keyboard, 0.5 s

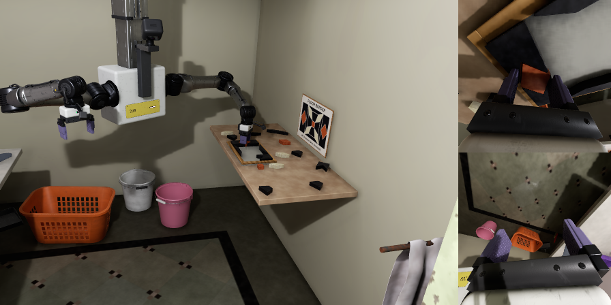R -544 506 1322, 0 100 0, -69 0 -73, 94. L 141 776 2053, -1 100 0, -37 0 -93, 56. Base. Camera 1636, 2 39 92, 100 -6 0

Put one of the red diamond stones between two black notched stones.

L> d4 r16 w18 q2 x25
